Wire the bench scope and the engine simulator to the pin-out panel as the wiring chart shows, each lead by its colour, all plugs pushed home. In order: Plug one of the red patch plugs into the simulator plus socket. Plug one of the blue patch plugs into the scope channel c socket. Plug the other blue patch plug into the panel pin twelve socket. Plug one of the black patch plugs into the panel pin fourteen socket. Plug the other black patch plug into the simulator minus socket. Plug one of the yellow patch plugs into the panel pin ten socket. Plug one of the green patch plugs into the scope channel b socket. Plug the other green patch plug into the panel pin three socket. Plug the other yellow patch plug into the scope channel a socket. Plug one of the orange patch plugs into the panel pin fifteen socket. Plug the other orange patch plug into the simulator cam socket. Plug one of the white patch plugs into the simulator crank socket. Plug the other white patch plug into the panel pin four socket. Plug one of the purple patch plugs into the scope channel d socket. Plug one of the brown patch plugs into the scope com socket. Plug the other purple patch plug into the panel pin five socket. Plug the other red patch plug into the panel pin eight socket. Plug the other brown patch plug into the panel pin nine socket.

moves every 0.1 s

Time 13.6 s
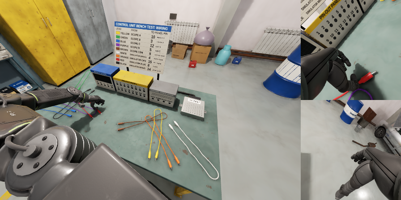C545 R649607230498600504590500544081t513490603i518589604m503590605r489590602l476588586e602534154 L410647370505600496434500425013t514478590i514442592m505463563r492466556l482468550e391562295 E535546

L497512480
L498514487
L499514493
L500513498
L500511499
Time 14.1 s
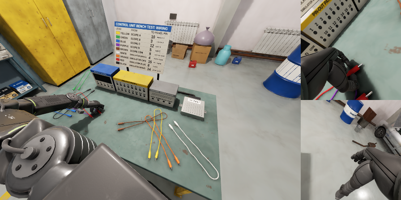C545 R649607230498600504590500544081t513490603i518589604m503590605r489590602l476588586e602534154 L410653364506600496434500425013t514478590i514442592m505463563r492466556l482468550e391564292 E535546

L500507500
hold
hold
L499501499
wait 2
L500499499t501498501i500502501
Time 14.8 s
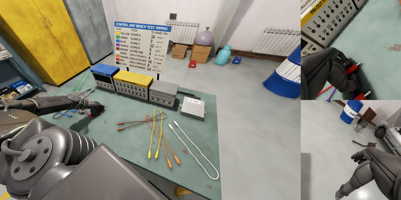C545 R649607230498600504590500544081t513490603i518589604m503590605r489590602l476588586e602534154 L409655365506600496434500425013t514478590i515443591m505463563r492466556l482468550e391565293 E535546

L500498499t500495500i500504500
Li500505500
Lt500497500i501505500
L500499500i500505500
Lt500499500i500505500
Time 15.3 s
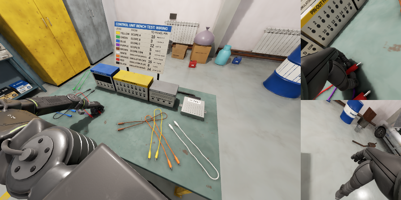C545 R649607230498600504590500544081t513490603i518589604m503590605r489590602l476588586e602534154 L410654364506600495434500425005t514473591i515449592m505463563r492466556l482468550e391565293 E535546

L500499500t500498500i500505500
Lt500497500i500503500
L500498499t501493496i502507495m500500499r500500499
L500496499t502485491i503515489m500500497r500500497l501499498
L500493499t503479485i505520483
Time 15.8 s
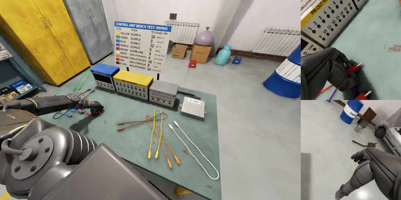C545 R649607230498600504590500544081t513490603i518589604m503590605r489590602l476588586e602534154 L410654364505600496434500425001t515471590i516453591m505463562r492466555l482467549e391565293 E535546

L500490499t503480487i504519486m500500497l501500498
L500483500t503480488i504520485m500500497r500500498l500500498
L501477499500499500500r500500498l500500498
L507472498498495501500i505521485m500500497r500500498l500500498
L515469497497489503500i505521484r500500498l500500498
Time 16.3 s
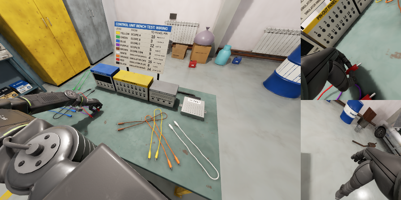C545 R649607230498600504590500544081t513490603i518589604m503590605r489590602l476588586e602534154 L410646364505600495436500423000t515470589i516453591m505463557r492466551l482467546e389561289 E535546

L527471496495482504500
L538475495494479504500t503480487m500500498r500500498l500499498e504461507
L546479494494477503500
L551483493493476502500
L552487493493476502500m500499498r500499498l500499499
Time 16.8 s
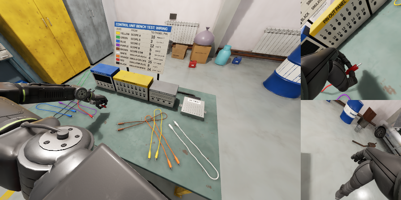C545 R649607230498600504590500544081t513490603i518589604m503590605r489590602l476588586e602534154 L426636362502599487462488408000t514470589i516453591m505463554r492466549l482466544e391546292 E535546

L555489494492473502500
L559490494492470502500
L565491494491467501500
L568494493490465500500t504480487r499499499
L569496492490465499500
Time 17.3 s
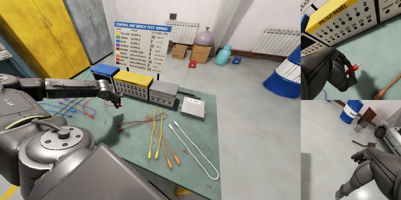C545 R649607230498600504590500544081t513490603i518589604m503590605r489590602l476588586e602534154 L454632359509597475507475403000t514470589i516453591m505462553r492465547l482465543e396553305 E535546

L569499492490465498500
L568501492490466497500
L569503492490466495500e549529543
L569506492490466494500e554519541
L568509493491466493500e555510537
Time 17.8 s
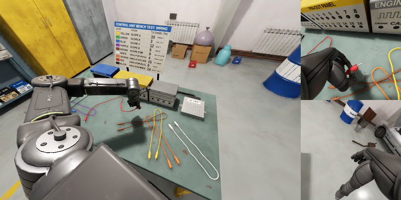C545 R649607230498600504590500544081t513490603i518589604m503590605r489590602l476588586e602534153 L485633356529591470552459425000t514470589i516453591m505462553r491464547l482465543e415566324 E535546

L567513495492466493500e559502534
L565518497493466492500e560499529
L557522501494468492500e555500522
L542526504496472492500e541505513
L526523508498479494500
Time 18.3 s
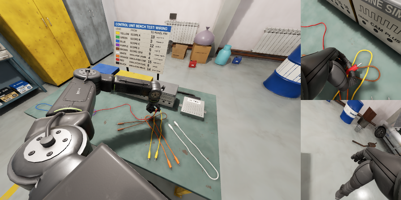C545 R649608230498600504590500544081t513490603i518589604m503590605r489590602l476588586e601534153 L513641356552584481575445463000t515470589i516453591m505462553r491464547l482465543e439567337 E535546

L513516510
L506507510
L501502507500499499500
L500500503
hold
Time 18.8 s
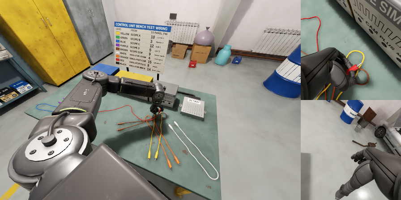C545 R649608230498600504590500544081t513490603i518589604m503590605r489590602l476588586e601534153 L517645360556582486577443471000t515470589i515453592m505462553r491464547l482465543e444570337 E535546

hold
hold
hold
L498500500
hold
L498500500
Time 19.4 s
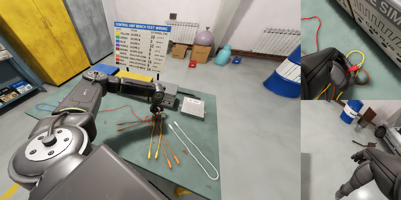C545 R649608230498600504590500544081t513490603i518589604m503590605r489590602l476588586e601534153 L517645360556582486577443471000t515470589i515453592m505462553r491464547l482465543e444570337 E535546

hold
hold
hold
L502500507501499500500
L505501516502498499500
L508502523502497499500
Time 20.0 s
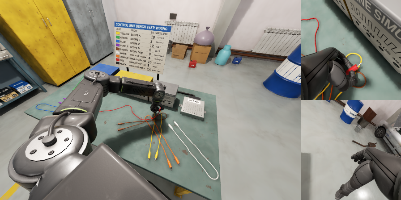C545 R649608230498600504590500544081t513490603i518589604m503590605r489590602l476588586e602534153 L518646364556582488577443471000t515470589i515453592m505462553r491464547l482465543e445570338 E535546

L509502526502497499500
L509501524
L508500520
L505500515501499500500
L504499510
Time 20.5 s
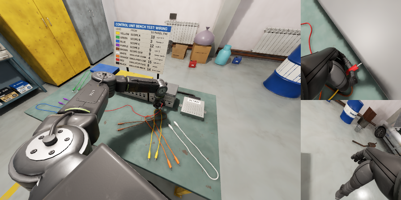C545 R649608230498600504590500544081t513490603i518589604m503590605r489590602l476588586e601534153 L522646373557582490577443472000t515470589i515453592m505462553r491464547l482465543e451572338 E535546

L502499507
L502499506
L502499506t503481488i505521482r500499500
L502499506
L502499506
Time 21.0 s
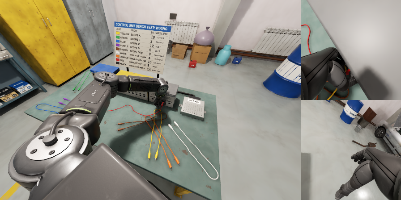C545 R649608230498600504590500544081t513490603i518589604m503590605r489590602l476588586e601534153 L523646376557582490577443473000t514470589i516453591m505462553r491464547l482465543e454572339 E535546

L502499506
L502499505
hold
hold
R499499500 L502499503
L503499504
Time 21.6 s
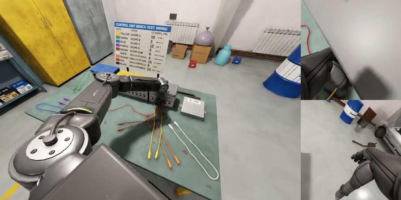C545 R649608230498600505590500544081t513490603i518589604m503590605r489590602l476588586e602534154 L524646377557582490577443473000t514470589i516453591m505462553r491464547l482465543e456572339 E535546

L503498505
L503498505
L504498505
L505499505
L504498506t506481489
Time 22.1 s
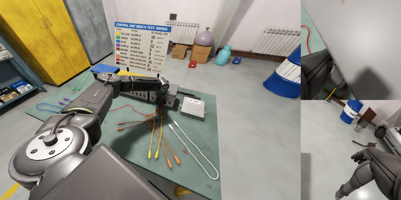C545 R649607230498600505590500544081t513490603i518589604m503590605r489590602l476588586e602534154 L524646378557582490578443473000t513470589i515452591m505462553r491464547l482465543e457573339 E535546

L504497506
L503498506
L502499505
hold
L503499505
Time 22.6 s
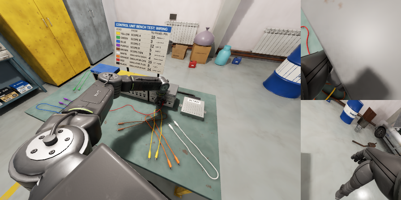C545 R649607231498600505590500544081t513490603i518589604m503590605r489590602l476588586e602534154 L525646380557582491578443473000t513470589i515453591m505462553r491464547l482465543e458573340 E535546

hold
Lt505480487i505521484
L503499504
hold
hold
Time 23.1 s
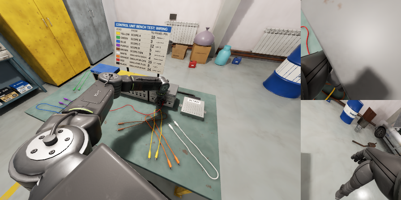C545 R649607230498600505590500544081t513490603i518589604m503590605r489590602l476588586e602534154 L525646380557582491578443473000t512470589i515453592m505462553r491464547l482465543e458573339 E535546

hold
L501499501t503489494i503512493
L499499499t500501500i500501500e498496501
L499500499i500499500
L498499499t500501500
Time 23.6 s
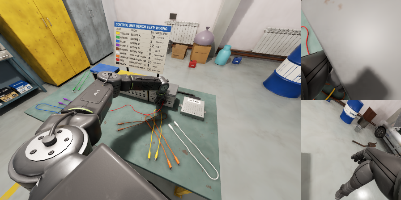C545 R649607230498600504590500544081t513490603i518589604m503590605r489590602l476588586e602534153 L524646379557582491577443473003t511472589i515451592m505462553r491464547l482465543e457572339 E535546

L495495498t500502500i500499499
L491490496500501500500i500498500
L486484492500504501500t501508501i499491499m500501504r500502502l500501503
L484479487500507503500t502506501m500500505r500501502
L481474479501511504500i499495500m500500505r500502505l501501505e478475501
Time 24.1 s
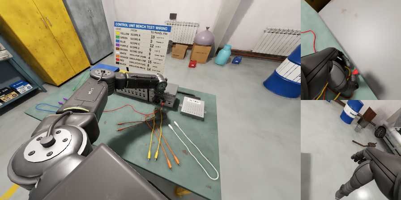C545 R649607230498600504590500544081t513490603i518589604m503590605r489590602l476588586e601534153 L519640376555583488577445468014t513478590i514442591m505463557r491465549l481466545e451569339 E535546

L479471472501514506500m500500505r500500504e479464501
L478470466501515506500t501500500m500501504r500500503l500500502e479459500
L479470463500515507500m500501504r500500502l500500501e482461497
L482475467500513506500m500500502l500500501e484469496
L486481473499511505500r500500502e491478497
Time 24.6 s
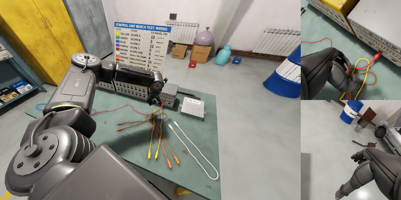C545 R649608230498600504590500544081t513490603i518589604m503590605r489590602l476588586e602534154 L511628361544587480573452451013t514479590i514442592m505464562r491466553l482466549e442553338 E535546

L491489484499507503500e496487498
Ll500500501
Lr500501501
L499499499
Ll501501500
L499498499
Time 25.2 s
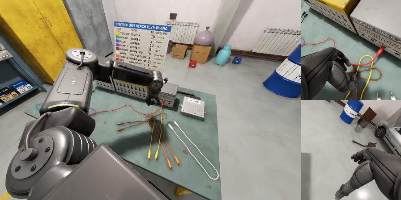C545 R649607230498600504590500544081t513490603i518589604m503590605r489590602l476588586e601534153 L509626358541588477572453448013t514479590i514442592m505463562r491466555l482467550e440549337 E535546

L499492499
L499485499e500491499
L499480499e499485498
L499480500e500485498
L499486499
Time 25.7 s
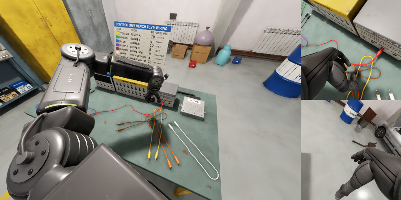C545 R649607230498600504590500544081t513490603i518589604m503590605r489590602l476588586e601534153 L510619358541588477571453448013t514479590i514442592m505463562r491467555l482467550e439545337 E535546

hold
hold
L499500500
hold
B500501501
B504507507
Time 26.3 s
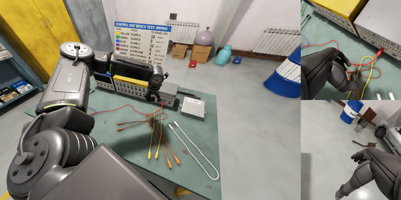C545 R649607230497600505590500544081t513490603i518589604m503590605r489590602l476588586e601534153 L509618358541588477572453448013t514479590i514442592m505463562r491467555l482467550e439544337 E535546

B511519519
B518533531
B522544541
B525550546
B525550547
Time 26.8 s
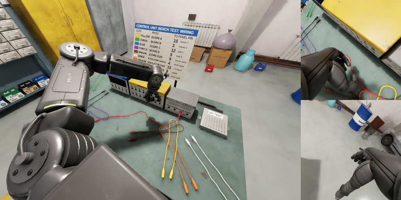C546 R649607230498600504590500544081t513490603i518589604m503590605r489590602l476588586e602534148 L509619358541588476572453449013t514479590i514442592m505463562r491467555l482467550e442544334 E535546

B523546543
B519537535
B513524524
B505510511
hold
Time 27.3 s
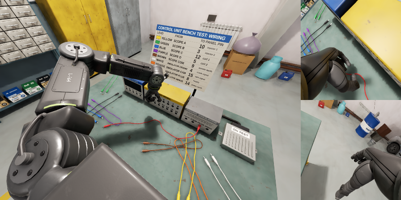C546 R649607229498600504590500544081t513490603i518589604m503590605r489590602l476588586e602533151 L510619357542588476571452448013t514479590i514442592m505463562r491467555l482467550e440544335 E535546

hold
hold
hold
hold
hold
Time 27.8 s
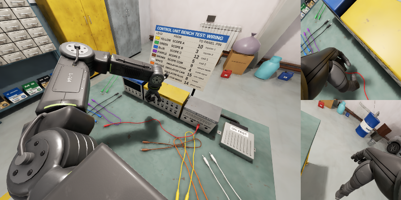C546 R649607230498600504590500544081t513490603i518589604m503590605r489590602l476588586e602534153 L510619358541588477571453448013t514479590i514442592m505463562r491467555l482467550e440544336 E535546

hold
hold
L485500500502506501500
L468501502504513503500
L447504503507520504500
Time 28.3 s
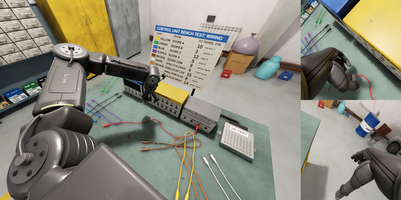C545 R649607230497600504590500544081t513490603i518589604m503590605r489590602l476588586e601534153 L503619359537590476567456440013t514479590i514442592m505463562r491467555l482467550e435545335 E535546

L435507502508524504500
L429510502509526503500
L428512502509527502500
L428513502510527502500
L428513502511526502500
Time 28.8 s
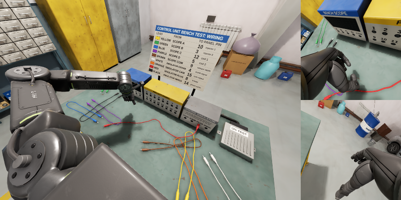C545 R649607230498600505590500544081t513490603i518589604m503590605r489590602l476588586e602534153 L472624360524594477538469413013t514479590i514442592m505463562r491467555l482467550e407555318 E535546

L427514501511526501500e448528432
L427515501510526500500e458522431
L426515501510526499500e467517432
L427516501510526498500
L427518501510527497500
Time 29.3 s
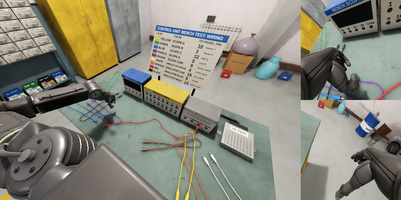C545 R649607230498600505590500544081t513490603i518589604m503590605r489590602l476588586e602534154 L440631361518597483499483402013t514479590i514442592m505463562r491467555l482467550e389565288 E535546

L427520501510527497500e489503459
L427522502510526496500e495511472
L430524501510525495500e500525481
L444526500508523495500
L462526499507519496500
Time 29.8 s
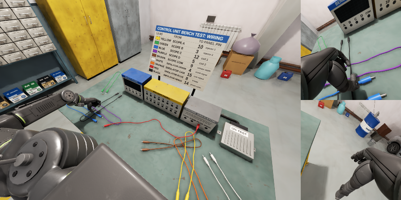C545 R649607230498600505590500544081t513490603i518589604m503590605r489590602l476588586e602534154 L410641361519597489462497408013t514479590i514442592m505463562r491467555l482467550e387572276 E535546

L481518499504512498500
L493509499502506499500
hold
hold
hold
L500499500
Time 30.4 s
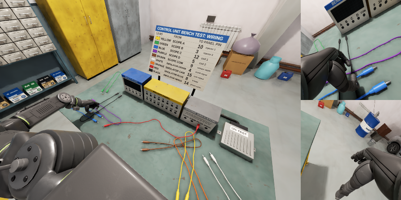C545 R649607230498600504590500544081t513490603i518589604m503590605r489590602l476588586e602534154 L407645361520597490455500411013t514479590i514442592m505463562r491467555l482467550e389577276 E535546

hold
hold
L501499500
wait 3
L501501486
L502504474501501500500
L502506468
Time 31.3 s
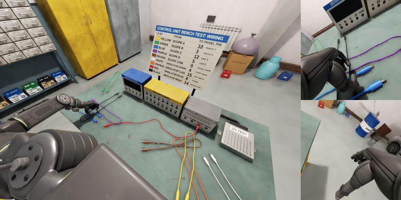C545 R649607230498600504590500544081t513490603i518589604m503590605r489590602l476588586e602534153 L408645357520597490455500411013t514479590i514442592m505463562r491467555l482467550e388577272 E535546

L502508471500501500500
L502511476
L502513480
L502514487
L501514493500501500500
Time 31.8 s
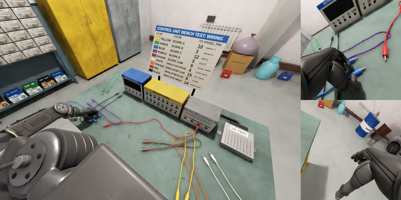C545 R649607230498600504590500544081t513490603i518589604m503590605r489590602l476588586e602534154 L409650347520598490454500411013t514479590i514442592m505463562r491467555l482467550e388578264 E535546

L500513498
L500511500
L500507500
hold
hold
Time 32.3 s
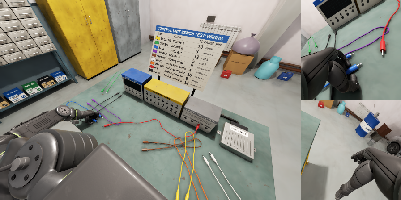C545 R649607230498600504590500544081t513490603i518589604m503590605r489590602l476588586e602534154 L409655346520598490453500412013t514479590i514443592m505463562r491467555l482467550e389581265 E535546

hold
hold
hold
L500501499
hold
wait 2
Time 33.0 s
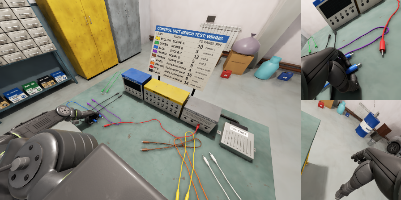C545 R649607230498600504590500544081t513490603i518589604m503590605r489590602l476588586e602534154 L409655346519598490453500412013t514478590i514443592m505463562r491467555l482467550e389581265 E535546

Li500501500
Lt500499500i500502500
L499499500t501495500i501505500
L498498501
L498497501i500505500
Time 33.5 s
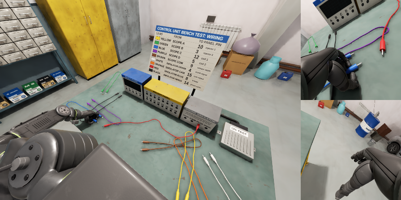C545 R649607230498600504590500544081t513490603i518589604m503590605r489590602l476588586e602534154 L408654346519598490453500412007t515474590i515447592m505463562r491467555l482467550e389580265 E535546

Lt500498500i500505500
Li501505500
Lt500498500i501505500
Lt500498500i500501500
Lt501495497i501506496m500500499
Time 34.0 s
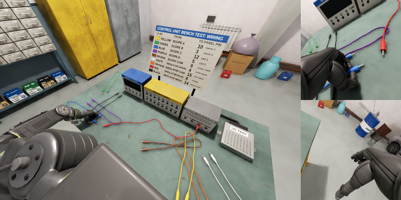C545 R649607230498600504590500544081t513490603i518589604m503590605r489590602l476588586e602534154 L408654346519598490453500412003t515473591i515451592m505463562r491467555l482467550e389580265 E535546

L500499500t502486492i503514490m500500497r500500498l500500498
L500497500t503479486i505520484
L500494500m500500497r500500497l501500498
L501491500t502479487i505521485m500500497l501499498
L501485500r500500498
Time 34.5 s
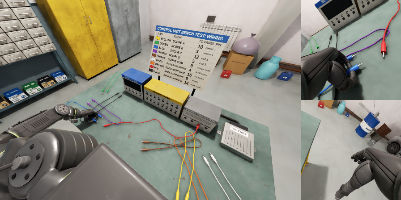C545 R649607230498600504590500544081t513490603i518589604m503590605r489590602l476588586e602534154 L408652346519598490453500412000t516471590i515453592m506463558r492467552l483467547e388579264 E535546

L500479500t502479486m500500497r500500498l500500498
L504475503498495501500i505520483r500500498l500500498
L509474508495487502500
L521476518491477503500m500500498r500500498l500500498
L532479527488469504500e497457541
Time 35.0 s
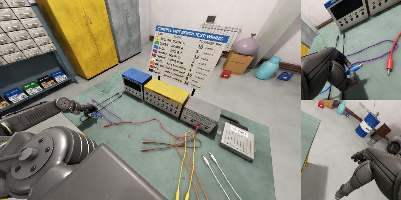C545 R649607230498600505590500544081t513490603i518589604m503590605r489590602l476588586e602534154 L412641350519597486470492405000t516471590i515453592m506463555r492467549l482467544e386568267 E535546

L542485534486465503500
L545490538485462501500m500499499r500499499l500499499
L544494539485461499500
L542497539485460498500
L541500539485460496500
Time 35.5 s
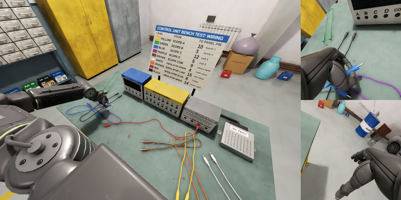C545 R649607230498600504590500544081t513490603i518589604m503590605r489590602l476588586e602534154 L432638367530592476526468409001t516471590i515453592m506462553r492466548l482466543e390560292 E535546

L541503539485460494500r500499499l500499500
L540508538486461492500
L538512536487461491500
L532514531490465491500
L524515525493471492500
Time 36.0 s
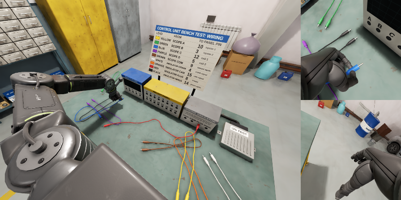C546 R649607230498600504590500544081t513490603i518589604m503590605r489590602l476588586e602534153 L449642383554582482564446445001t516471590i515453592m506462553r492465547l482465543e405559316 E535546

L516512518496481494500r500499499e524501523
L511507514
L507502509
L503500504
hold
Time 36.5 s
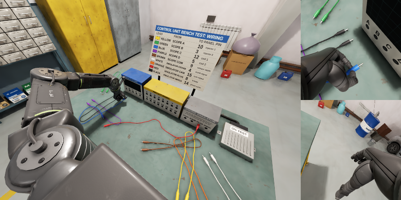C545 R649607230498600504590500544081t513490603i518589604m503590605r489590602l476588586e602534153 L453645388559580487568442454001t516471590i515453592m506462553r492464547l482465543e413560323 E535546

hold
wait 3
L499499499
hold
hold
L499499499
